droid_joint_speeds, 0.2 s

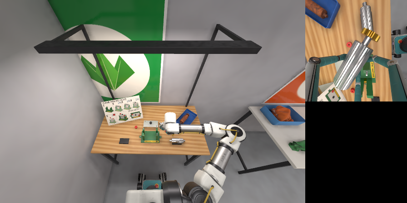R joints 104 49 -103 134 83 -82 -53, 487 -140 214, 19 -1 -98, -74 66 -15, 40, tips 0 -32 199, 17 16 198, -16 16 198. Torso joints 437. Base. Camera 62 -12 1109, 65 -1 -76, -2 -100 -1

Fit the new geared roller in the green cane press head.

[0.00, -0.63, 0.02, -0.13, -0.09, 0.00, -0.47, 0.86, 0.000, 0.000, 0.000, 0.000, 0.000, 0.000, 0.000, 0.000, 0.000, -0.001, 0.000, 0.000, 0.00]
